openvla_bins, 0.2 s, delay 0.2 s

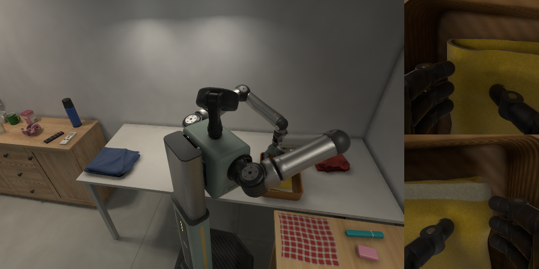R 410 271 1374, -5 77 64, -98 -16 12, 36, tips 0 -28 145, 23 26 146, 0 26 146, -23 26 146. L 444 179 1497, -5 80 60, 98 15 -12, 36, tips 0 28 145, 23 -26 147, 0 -26 147, -23 -26 146. Base. Camera 1108, -7 -81 -58

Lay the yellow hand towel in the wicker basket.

125 123 125 130 123 136 73 128 128 128 128 128 128 128 128 128 128 128 128 125 123 125 130 122 136 73 128 128 128 128 128 128 128 128 128 128 128 128 128 128 128
